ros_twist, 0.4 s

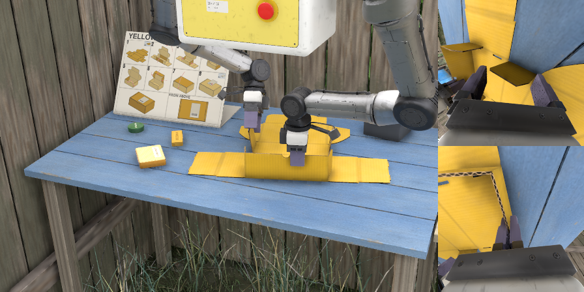R 245 -1 64, 2 1 -100, -95 -30 -2, 3. L 396 206 69, -52 -16 -84, 80 25 -54, 83. Base. Camera -1207 -564 871, 79 44 -44, 47 -88 -5

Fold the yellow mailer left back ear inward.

right_twist: {linear: {x: 0.000, y: 0.000, z: 0.000}, angular: {x: 0.00, y: 0.00, z: 0.00}}
right_gripper: {position: 0.000}
left_twist: {linear: {x: -0.036, y: -0.013, z: 0.029}, angular: {x: 0.05, y: -0.14, z: 0.01}}
left_gripper: {position: 0.083}
cmd_vel: {linear: {x: 0.000, y: 0.000}, angular: {z: 0.000}}
